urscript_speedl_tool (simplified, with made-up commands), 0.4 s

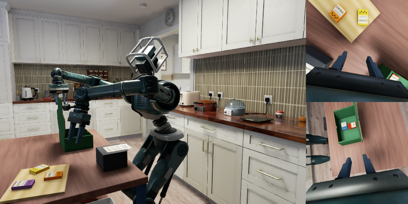R -588 144 1306, 25 88 -40, -86 1 -51, 35. L -351 266 898, -18 95 -24, -77 1 64, 59. Base. Camera 364, 0 11 99, 100 0 0

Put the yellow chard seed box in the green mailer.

right: speedl(in_tool([0.000, 0.000, 0.000, 0.00, 0.00, 0.00]), a=5)
right: rq_move(175)
left: speedl(in_tool([0.230, -0.012, 0.106, 0.09, 0.12, -0.37]), a=5)
left: rq_move(119)
set_base([0.000, 0.000, 0.000])
